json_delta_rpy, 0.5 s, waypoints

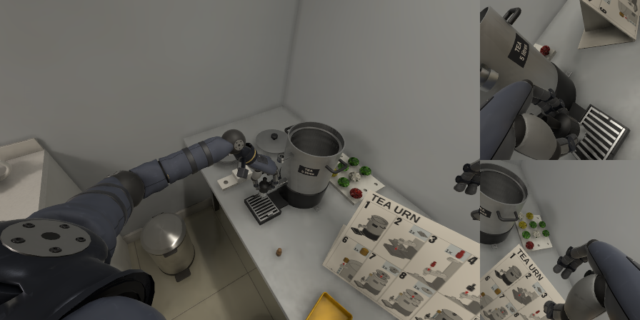R 501 -200 452, 0 0 -100, 98 18 0, 41, tips 15 19 124, 23 75 126, 6 74 126, -10 40 66, -22 39 60. L 571 202 154, -1 0 -100, -56 83 1, 27, tips 21 -26 124, 24 -68 125, 5 -68 125, -10 -42 56, -22 -42 51. Base. Camera 120 41 762, 61 35 -71, 50 -87 0

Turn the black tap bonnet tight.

{"right": {"position": {"x": 0.2, "y": -0.2, "z": -0.1}, "thumb": {"thumb_x": 0.2, "thumb_y": 0.0, "thumb_z": 0.0}, "ring": {"ring_x": 0.0, "ring_y": 0.0, "ring_z": 0.1}, "little": {"little_x": 0.1, "little_y": -0.1, "little_z": 0.4}}, "left": {"position": {"x": 0.3, "y": -0.4, "z": 0.7}, "rotation": {"roll": -0.4, "pitch": -0.3, "yaw": -6.8}, "grip": 0.13, "thumb": {"thumb_x": -9.7, "thumb_y": -22.0, "thumb_z": -7.0}, "index": {"index_x": -1.4, "index_y": 10.9, "index_z": -3.0}, "middle": {"middle_x": 0.5, "middle_y": 8.3, "middle_z": -3.0}, "ring": {"ring_x": -0.1, "ring_y": -0.3, "ring_z": -0.2}, "little": {"little_x": 0.4, "little_y": -0.1, "little_z": -0.2}}, "base": {"forward": 0.1, "left": 0.0, "turn_left": 0.0}}
